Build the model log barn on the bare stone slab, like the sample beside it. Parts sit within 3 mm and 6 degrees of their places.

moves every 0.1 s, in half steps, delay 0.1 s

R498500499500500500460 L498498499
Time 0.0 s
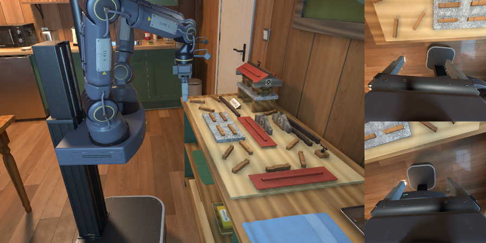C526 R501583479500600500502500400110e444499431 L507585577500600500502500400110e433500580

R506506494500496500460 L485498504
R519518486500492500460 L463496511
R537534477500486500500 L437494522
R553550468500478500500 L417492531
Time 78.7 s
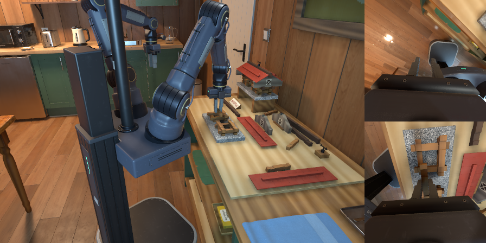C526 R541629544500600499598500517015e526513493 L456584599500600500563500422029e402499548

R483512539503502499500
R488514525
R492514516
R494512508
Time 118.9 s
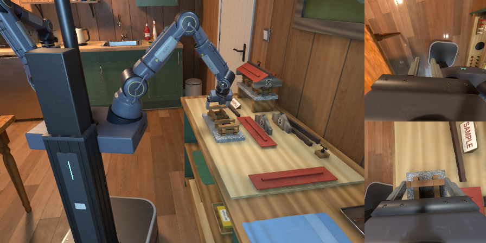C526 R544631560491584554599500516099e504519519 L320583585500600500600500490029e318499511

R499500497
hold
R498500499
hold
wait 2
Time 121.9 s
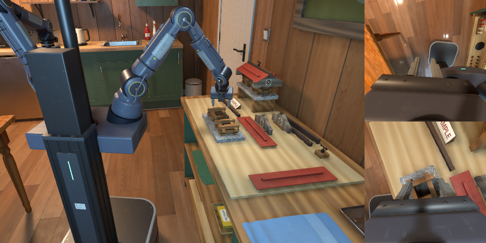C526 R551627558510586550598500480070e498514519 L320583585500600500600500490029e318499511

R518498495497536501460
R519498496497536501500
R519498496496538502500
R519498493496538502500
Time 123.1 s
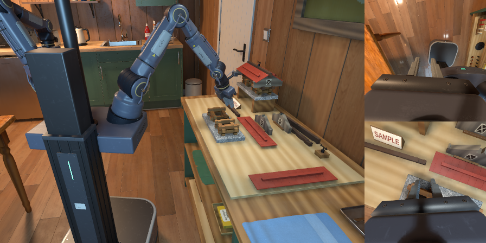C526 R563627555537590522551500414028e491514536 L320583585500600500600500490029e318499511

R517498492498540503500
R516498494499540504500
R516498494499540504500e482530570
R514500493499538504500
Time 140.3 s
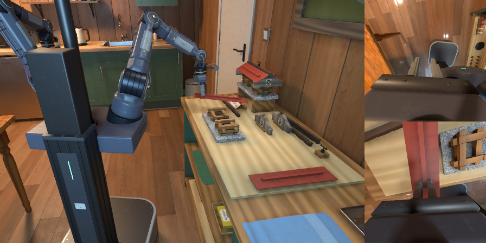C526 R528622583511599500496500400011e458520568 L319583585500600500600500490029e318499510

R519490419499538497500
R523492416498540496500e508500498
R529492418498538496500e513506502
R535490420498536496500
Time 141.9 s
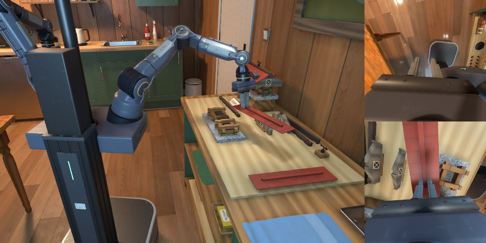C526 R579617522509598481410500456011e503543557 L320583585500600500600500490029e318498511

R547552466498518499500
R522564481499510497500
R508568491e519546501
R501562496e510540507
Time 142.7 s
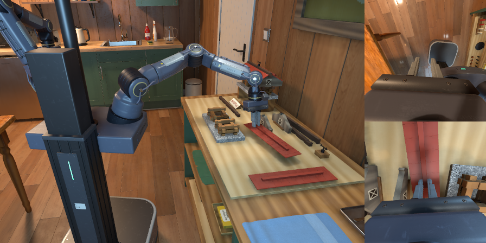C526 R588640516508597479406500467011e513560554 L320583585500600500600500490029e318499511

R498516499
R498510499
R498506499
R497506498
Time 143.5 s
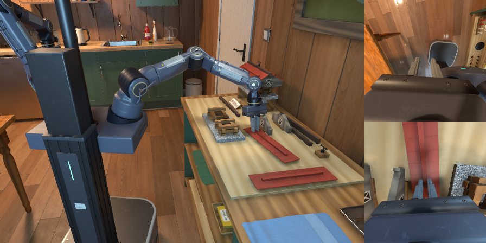C526 R588644516508597479406500467011e514562554 L320583585500600500600500490029e318499511

hold
R498498499501500498517
hold
hold
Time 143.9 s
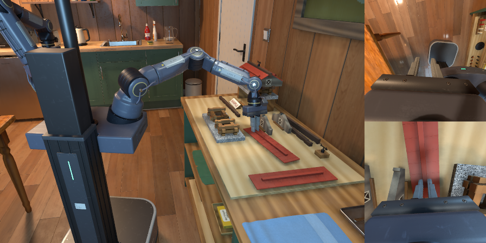C526 R588645516508597478406500467011e514562554 L320583585500600500600500490029e318499511

hold
hold
hold
R498496499
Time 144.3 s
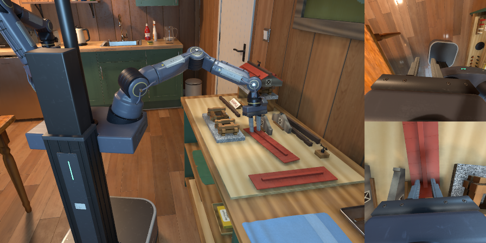C526 R588645516508597479406500467028e514562554 L320583585500600500600500490029e318499511

R497480501
R496460502500500500540
R495440504500500500540
R494428506500498500540
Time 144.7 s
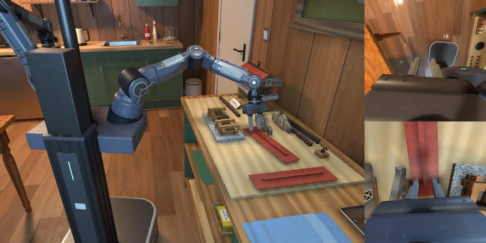C526 R587640517508597479406500467049e512558554 L320583585500600500600500490029e318499511

R487432520498490499540e474460516
R475444536496480499534e460462534
R464464553494472498500e449462543
R461482561495466497500e443466546
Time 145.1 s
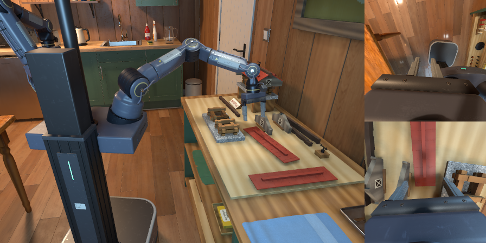C526 R584627522511597478409500458105e504549560 L320583585500600500600500490029e318498511

R458498566495464497500
R457504570495462497500
R459508571493462496500
R464508572493462496500
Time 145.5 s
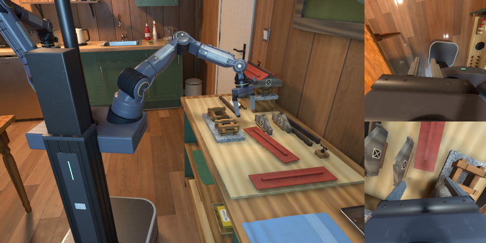C526 R576627537519596478424500435105e492543569 L320583585500600500600500490029e318499511

R471508575496462495500
R480508576496462495500
R488508579496462495500
R498508578496462495500e472508520
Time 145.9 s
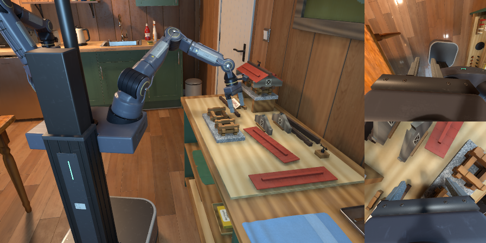C526 R570629553528594481445500417105e483541574 L319583585500600500600500490029e318499510

R508508580497462493500
R515508585497462493500
R524508586498462492500
R532508584500462493500
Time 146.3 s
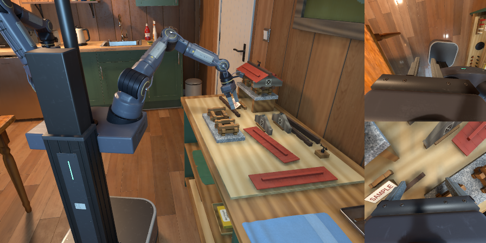C526 R573631570537592488470499405105e480544576 L319583585500600500600500490029e318499510

R538508583500462493500
R539508582500464493500
R533506576500468493500
R527506564501472496500e519530501
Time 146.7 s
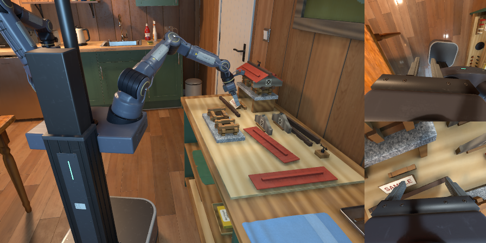C526 R581633589544590498496500400105e485549576 L319583585500600500600500490029e318499510

R521506548501478496500
R518506538502484497500
R511504529502488497500
R508504520501490498500
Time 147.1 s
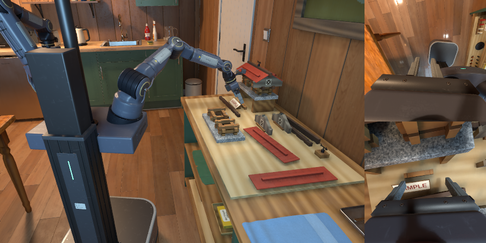C526 R585635599545589505511500401105e488554576 L320583585500600500600500490029e318499510

R505504513501492498500
R505506511
R502506504501498498500
R500504500
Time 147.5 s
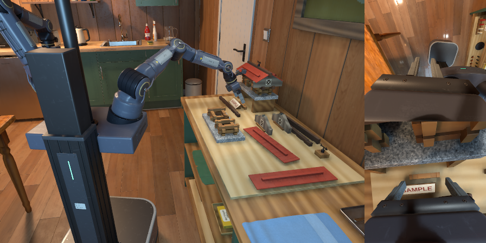C526 R586636602546588507515500401105e489556576 L320583585500600500600500490029e318499510

R498502499
R498502499
hold
hold
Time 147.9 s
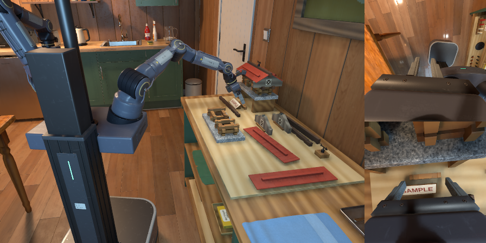C526 R586637602546588508516500401105e490556576 L320583585500600500600500490029e318499510

hold
R504498498499500504505
R507498500499500509500
R510500500498500511500
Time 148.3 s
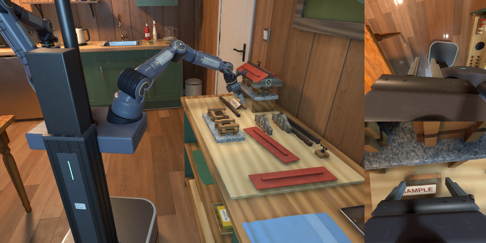C526 R587637602544590507516500401105e492558575 L319583585500600500600500490029e318499510

R510500500498500511500
R510508500499500509500
R509518501500500507500
R509526501499500504500
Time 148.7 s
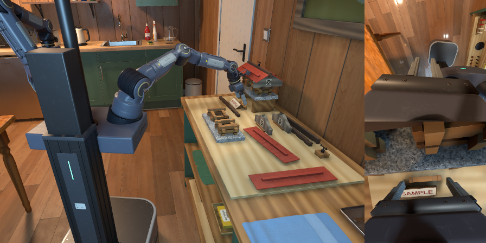C526 R590639603538592506516500401110e497563572 L320583585500600500600500490029e318499510

R510528500
R507528500
R506524499
R503514499
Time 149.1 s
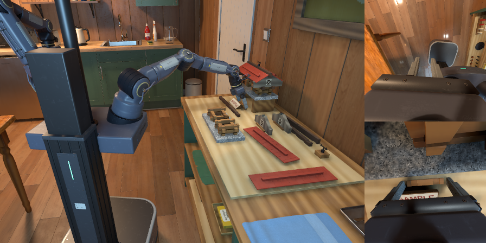C526 R591646603537593506516500401110e500569571 L320583585500600500600500490029e318499510

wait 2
R497498498500500500460
R498498499500500500460
R498496499500500500460
hold
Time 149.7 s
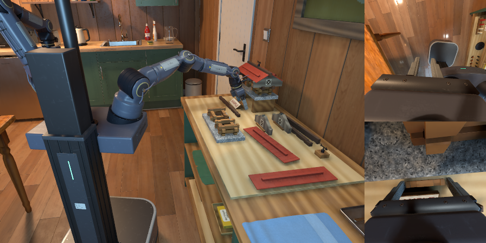C526 R592646603537593506516500401110e501569571 L320583585500600500600500490029e318499510

R498496499500500500460
R498498499500500500490
R499494497500500500490
R499476497500500500490
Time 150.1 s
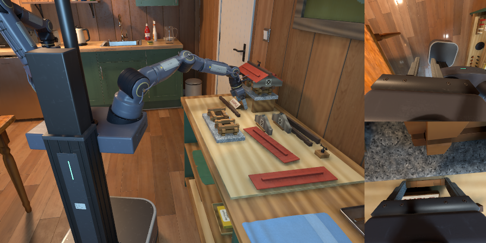C526 R592646603537593505516500401099e501569571 L320583585500600500600500490029e318499510

R498456496
R493440493501494498500
R487432484500486500500
R479438471500478500500e477426499
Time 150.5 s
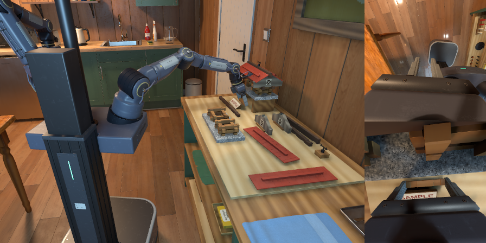C526 R591637602537593507519500402099e498559570 L320583585500600500600500490029e318499510

R471458461500472500500
R466472458500468500500
R464480454500464500500
R462484453500462500500
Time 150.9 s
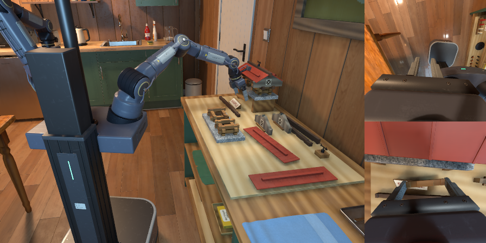C526 R585629594535593515539500408099e494543567 L320583585500600500600500490029e318498510

R463488451499462502500
R461490450499462502500
R460492452500462500500
R459490450500460500500
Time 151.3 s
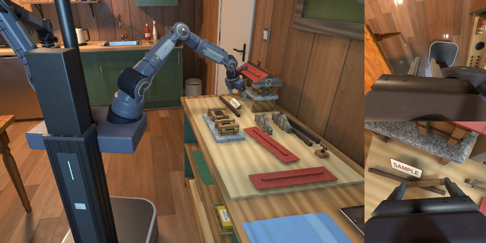C526 R577627584529593523563500422099e495530556 L320583585500600500600500490029e318498511

R461490450500462500500
R461490450500462500500e505464450
R460492449500460500500e504470452
R460492449499460502500
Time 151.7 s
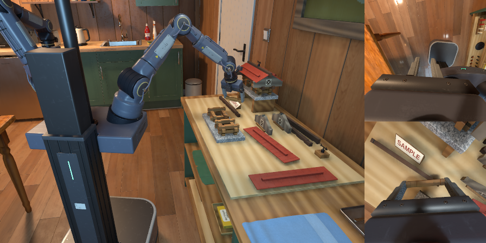C526 R569625574522593531582500443099e496522545 L320583585500600500600500490029e318498511

R460490449499462502500
R460490449500462500500
R459490446500460500500
R461492450500462500500
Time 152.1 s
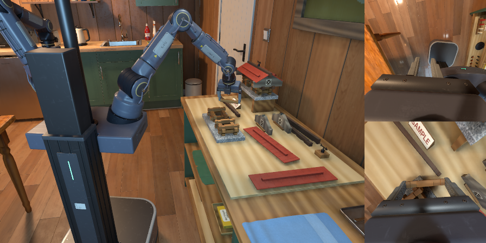C526 R561624564512593536595500468099e496517535 L320583585500600500600500490029e318499511

R461492450500462500500
R461496450500462500500
R462498453500464500500
R468502459499470502500
